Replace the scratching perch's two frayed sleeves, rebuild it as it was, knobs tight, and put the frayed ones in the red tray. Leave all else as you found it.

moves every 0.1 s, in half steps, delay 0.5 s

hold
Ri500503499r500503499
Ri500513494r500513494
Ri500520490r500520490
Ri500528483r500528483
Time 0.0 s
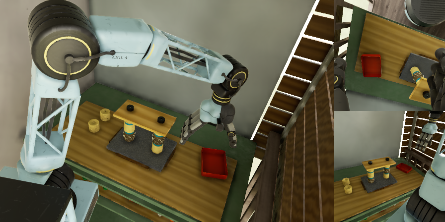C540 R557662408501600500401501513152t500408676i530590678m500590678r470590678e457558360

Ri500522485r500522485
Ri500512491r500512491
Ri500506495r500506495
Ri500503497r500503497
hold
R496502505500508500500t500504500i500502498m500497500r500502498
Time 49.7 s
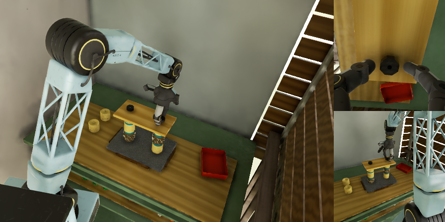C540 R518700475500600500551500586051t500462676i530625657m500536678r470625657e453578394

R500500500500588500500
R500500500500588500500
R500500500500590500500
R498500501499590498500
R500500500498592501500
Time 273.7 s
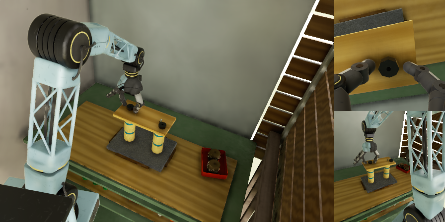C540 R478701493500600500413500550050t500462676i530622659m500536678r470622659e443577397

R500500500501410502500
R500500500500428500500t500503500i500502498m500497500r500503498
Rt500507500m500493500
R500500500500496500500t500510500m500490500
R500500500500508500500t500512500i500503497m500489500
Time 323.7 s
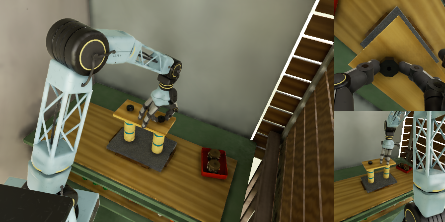C540 R517700475500600500406500465029t500472675i530595676m500525677r470594676e453578394

R500500500498590501500
R500500500498590501500
R502500499500590500500
R499500498500590500500
R499500498500590500500e484502512
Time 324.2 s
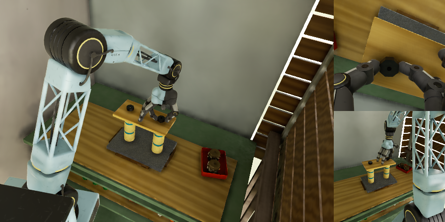C540 R517700475500600500403500526029t500473675i530595676m500525677r470594676e451578396

R500500500500590500500
R500500500500590500500
R502500499498590501500
R500500500498590501500
R500500500499590498500
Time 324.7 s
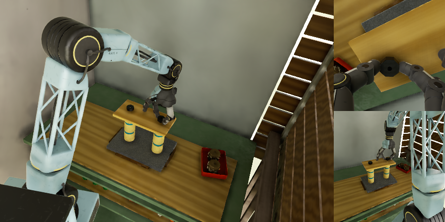C540 R517701475500600500451500587029t500473675i530595676m500525677r470594676e448579398

R502500499499592498500
R502500499500592500500
R502500499500594500500
R500500500500594500500
R500500500498594501500
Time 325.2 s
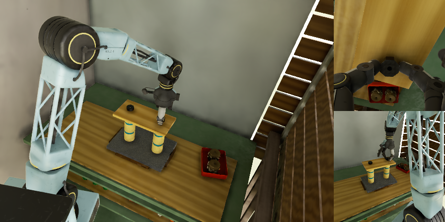C540 R517701475500600500529500596029t500473675i530595676m500525677r470594676e445579401

R502500499500594500500
R502500499500594500500
R502500499500592500500e480506520
R500500500498592501500
R500500500498594501500
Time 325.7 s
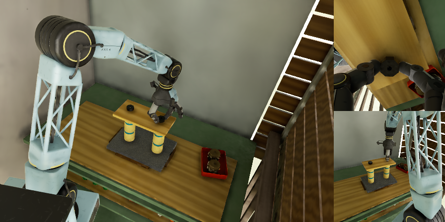C540 R517701475500600500590500544029t500473675i530595676m500525677r470594676e442580403

R500500500500594500500
R500500500500594500500
R500500500500594500500
R500500500498596501500
R500500500500598500500
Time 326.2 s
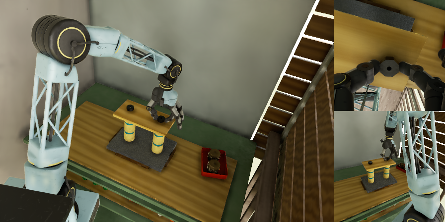C540 R517701475500600500593500464029t500473675i530595676m500525677r470594676e438581408

R500500500500598500500
R500500500500598500500
R501500502498600501500
R501500502498588501500
R501500502499554498500
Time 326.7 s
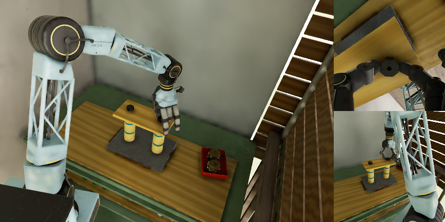C540 R517701475500600500535500406029t500473675i530595676m500525677r470594676e432583413

hold
hold
R500500500500496500500t500512496m500480494
R500500500501494502500t500505499m500491498
R500500500501492502500t500499500m500499500
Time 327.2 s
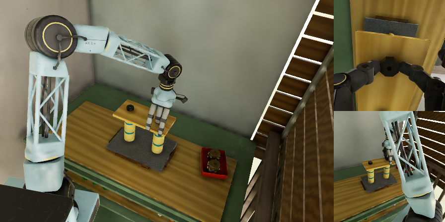C540 R517701475500600500455500411029t500473675i530594676m500525677r470594676e426587420

R500500500500492500500m500501500
R500502500500492500500t500499500
R500502500500486500500
R500500500500456500500t500498500i500502499m500501500r500502499
R500500500500422500500t500494500i500507497m500506500r500507497
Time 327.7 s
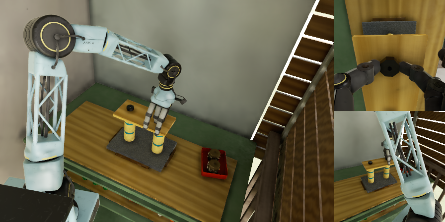C540 R517701475500600500454500411030t500473675i530594676m500526678r470594676e426587420

R502500499502404499500t500490500i500516492m500509500r500518490
R502500499502402499500t500491500i500517490m500509500r500520488
R497500500500402500500t500495500i500516490m500504500r500519487
R498500501500402500500t500499500i500515489r500513490
R501500502500404500500i500511491m500499500r500507495
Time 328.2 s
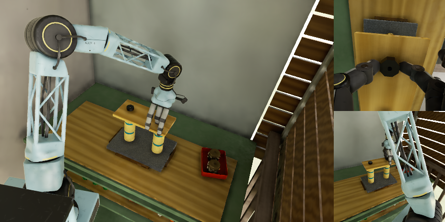C540 R517701475500600500476500403035t500470676i530595676m500528678r470595675e429585417

R502498499500404500500i500507494r500504497
R499500498500404500500r500503498
R499500498501406502500
R500500500501406502500i500501499
R500500500501408502500
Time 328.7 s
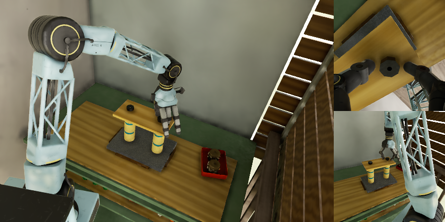C540 R517701475500600500559500419051t500462676i530619662m500537678r470620660e436582410

R500500500502408499500
R500500500502408499500
R500498500500408500500
R500500500500408500500
R500500500500408500500
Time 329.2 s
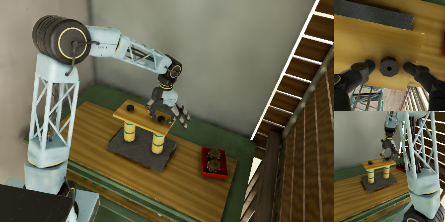C540 R517701475500600500600500490051t500462676i530624657m500536678r470624657e441580405

R499500498500408500500
R500500500500408500500
R500500500500408500500
R502500499501408502500e508498494
R500500500501408502500
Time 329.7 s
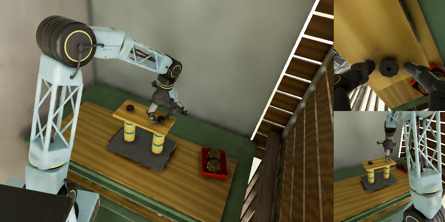C540 R517701475500600500575500566051t500462676i530625657m500536678r470624657e444580402

R500500500500408500500
R500500500500408500500
R500500500500408500500
R500500500500408500500
R500500500500408500500
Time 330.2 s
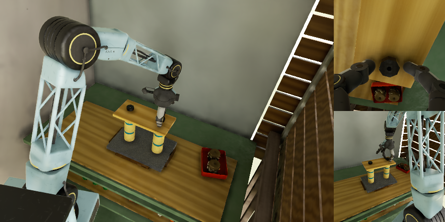C540 R517701475500600500503500600051t500462676i530625657m500536678r470624657e447579400

R500500500500406500500
R500500500500408500500
R500500500501410502500
R500500500501412502500
R500500500500412500500
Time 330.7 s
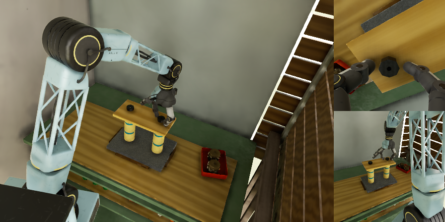C540 R517701475500600500429500570051t500462676i530625657m500536678r470624657e450579397

R500500500502412499500
R499500498502438499500t500504500m500496500
R500500500500476500500t500507500m500492500
R500500500500502500500t500510500m500490500
R498500501500508500500t500511500m500489500
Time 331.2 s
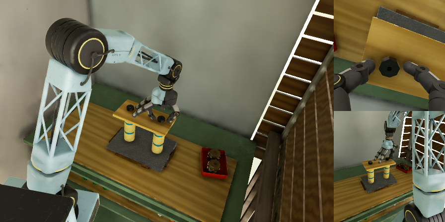C540 R518701475500600500400500497051t500462676i530625657m500536678r470624657e453579395

R500500500500508500500t500511500m500489500
R500500500500508500500t500501500i500500501m500497499
R500500500500530500500t500505498i500495504m500489496r500495504
R500500500500562500500t500510496i500493506m500481492r500493506
R500500500500584500500t500513495i500490509m500479492r500492506
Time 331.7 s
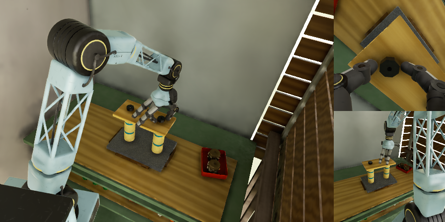C540 R517701475500600500406500465035t500469676i530625657m500528678r470624657e454579394

R500500500500590500500t500515495i500493505m500477492r500492506
R500498500500590500500i500495504r500492506
R500498500498590501500i500494504r500492505
R500500500498590501500i500493504r500492505
R500500500500592500500i500495503r500492505
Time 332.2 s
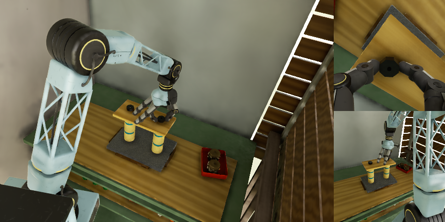C540 R517701475500600500400500495029t500472676i530616664m500525678r470619661e453579395

R500498500500594500500i500495503r500492505
R500498500500594500500i500494503r500492505e482502513
R500500500500592500500i500495502r500492504
R500500500499592498500
R500500500498592501500i500496502
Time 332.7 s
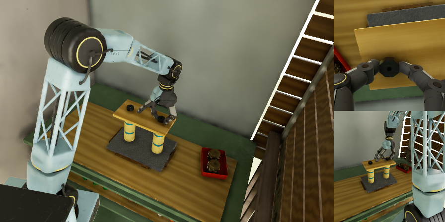C540 R517701475500600500427500568029t500472676i530606671m500525678r470607669e450579397

R500500500498592501500i500495502r500497501
R500500500500592500500
R500500500499594498500
R500500500500594500500
R500500500500592500500
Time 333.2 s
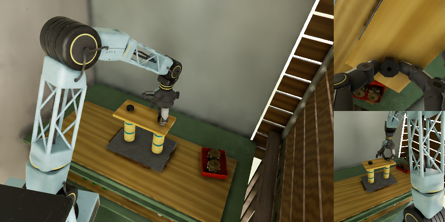C540 R517701475500600500500500600029t500472676i530600674m500525678r470597676e447579400

R500498500500592500500
R500500500498592501500
R500500500498592501500
R500500500500592500500
R500500500500594500500
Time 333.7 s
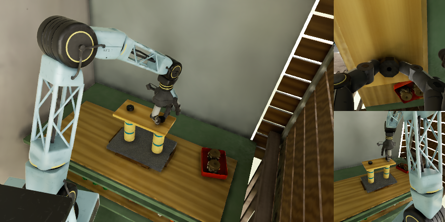C540 R517701475500600500574500568029t500472676i530595676m500525678r470594676e443580403

R500500500500594500500
R501500502498594501500e478508524
R501498502498594501500
R501500502500596500500
R500500500500596500500
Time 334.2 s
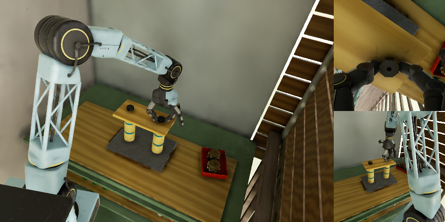C540 R517701475500600500600500493029t500472676i530595676m500525678r470594676e440581406

R501500502500596500500
R501500502498596501500
R501498502500598500500
R501500502500598500500
R501500502500600500500
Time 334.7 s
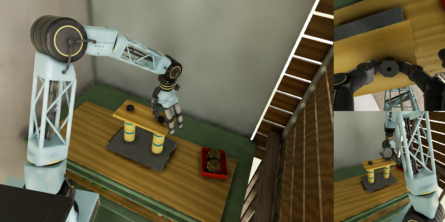C540 R517702475500600500561500421029t500472676i530595676m500525678r470594676e434582411

R501500502500582500500
R501498502500546500500
hold
hold
R500500500500496500500t500511497m500481494
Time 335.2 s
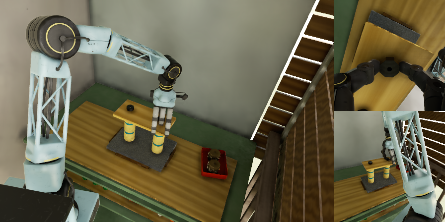C540 R517702475500600500479500402029t500473676i530595676m500525678r470594676e428586418

R501500502500494500500t500504499m500493498
R501500502500492500500t500499500m500501500
R500500500500490500500
R502500499500490500500t500499500
R502500499502486499500t500499500m500500499
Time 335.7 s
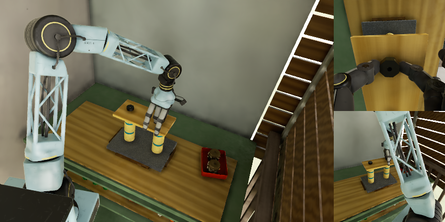C540 R517702475500600500452500412029t500473676i530595676m500525678r470594676e426587421

R500500500502456499500t500497500m500502500
R499500498500422500500t500493500i500508496m500506500r500509496
R502500499500404500500t500491500i500519490m500509500r500517491
R500500500500402500500i500520488m500507500r500517491
R500498500500402500500t500496500i500518488m500503500r500516489
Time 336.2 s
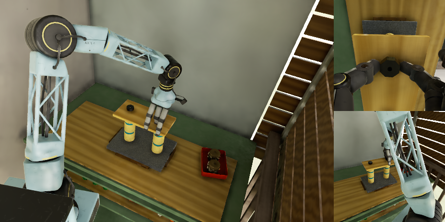C540 R517702475500600500458500409033t500471676i530595676m500528679r470594676e427586420

R500498500500402500500i500512490r500514489
R500500500503404500500i500509493r500511491
R499500498503404500500r500508494
R499498498500404500500i500503498
R500500500500406500500
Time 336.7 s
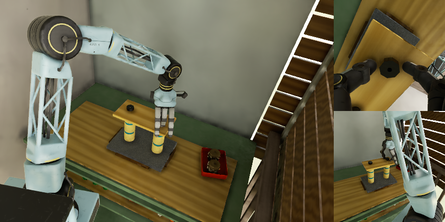C540 R517702475500600500527500404050t500463676i530613666m500536678r470611668e433583413

R500500500500408500500
R500500500500408500500
R500498500500406500500
R498500501501408502500
R502500499501408502500
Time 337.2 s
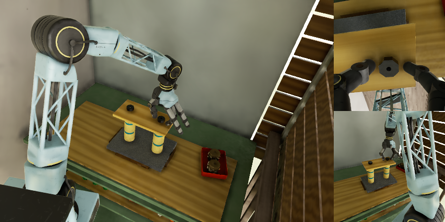C540 R517701475500600500591500458050t500462676i530625657m500536678r470625657e439581407

R502500499502408499500
R500498500502408499500
R499498498500408500500
R500500500500408500500
R500502500500408500500
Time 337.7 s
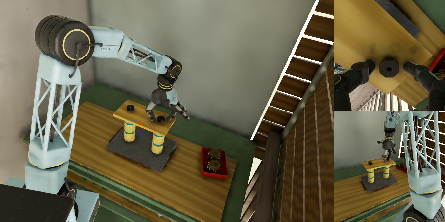C540 R517701475500600500593500538050t500462676i530625657m500536678r470624657e443580403

R499500498500408500500
R500498500500408500500
R500498500500408500500e506500495
R500500500500408500500
R500500500500408500500
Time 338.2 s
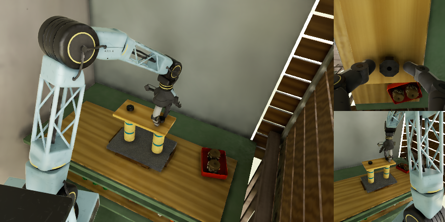C540 R518701475501600500535500594050t500462676i530625657m500536678r470624657e447579400

R500500500500408500500
R500498500500408500500
R500500500500406500500
R500500500501408502500
R500500500501410502500
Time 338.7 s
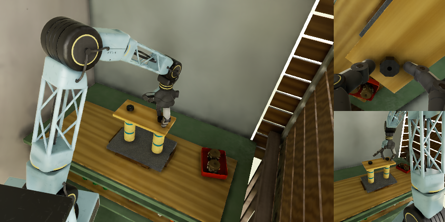C540 R517701475501600500455500590050t500462676i530625657m500536678r470624657e449579398

R500498500500412500500
R500500500500412500500
R500500500500412500500t500501500m500499500
R500500500500438500500t500504500m500495500
R500500500500476500500t500508500m500492500
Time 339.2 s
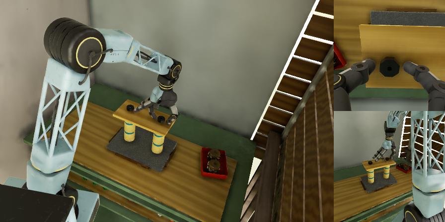C540 R517701475500600500404500528050t500462676i530625657m500536678r470624657e452579396

R500500500500502500500t500510500m500489500
R500500500500508500500t500512500m500489500
R500498500500508500500
R500500500500508500500t500502499i500499501m500494498
R500502500500530500500t500507497i500496504m500486494r500496504
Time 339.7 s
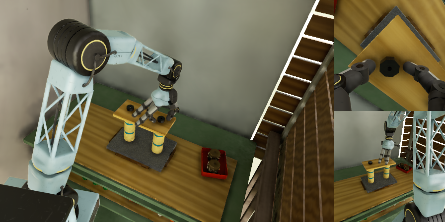C540 R517701475500600500407500463046t500464676i530625657m500534678r470624657e454579394

R500500500500562500500t500512495i500492507m500477491r500492507
R500500500500584500500i500491507m500479491r500491507
R500498500500590500500t500515495i500492506m500477491r500492506
R500498500500590500500i500492506r500492506
R500498500500590500500i500492505m500477492r500492505
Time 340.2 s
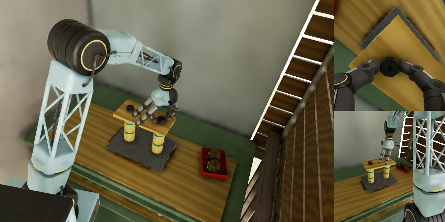C540 R517701475500600500405500469031t500472676i530624658m500526679r470624657e454579395

R500498500500590500500i500492505r500492505
R500498500500592500500i500493504r500493504
R500498500500594500500i500493504r500493504
R500498500498594501500i500493504r500493504
R500498500498592501500
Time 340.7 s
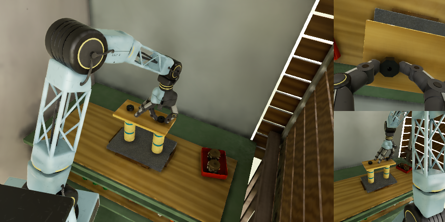C540 R517701475500600500409500541029t500473676i530612667m500525678r470612667e451579396

R500500500500592500500i500496502r500496502e484502515
R500498500499592498500
R500498500499592498500
R501500502500592500500i500498501r500498501
R500498500500594500500
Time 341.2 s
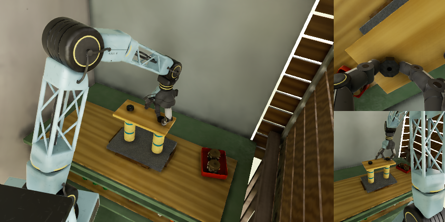C540 R517701475500600500468500595029t500473676i530601674m500525678r470601674e449579399

R500498500498594501500
R500500500498592501500
R500500500500592500500
R500498500500592500500
R500498500500592500500
